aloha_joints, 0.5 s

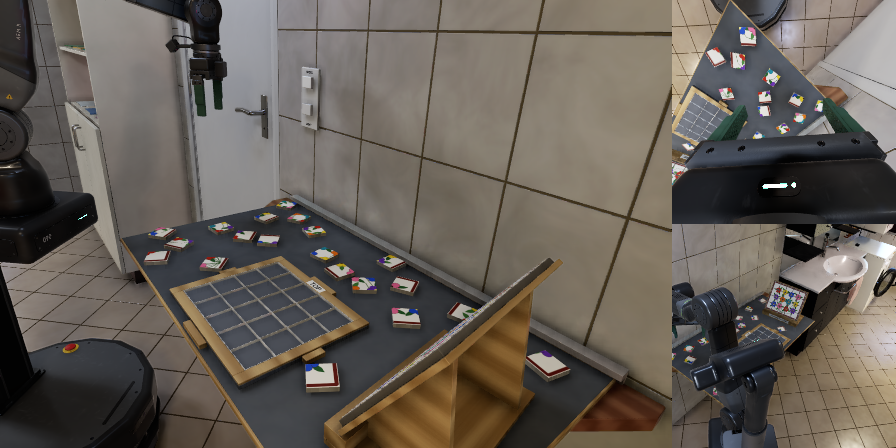R joints -33 23 82 0 74 33, 480 194 331, 0 0 -100, 0 100 0, 110. Torso joints 466. Base. Camera 887 -885 500, -6 92 -40, 100 8 4
[-0.572, 0.408, 1.437, -0.001, 1.298, 0.572, 1.00, 0.466, 0.000, 0.000, 0.000]

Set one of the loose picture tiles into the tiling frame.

[-0.573, 0.409, 1.436, 0.000, 1.298, 0.573, 1.00, 0.466, 0.064, -0.136, 0.278]
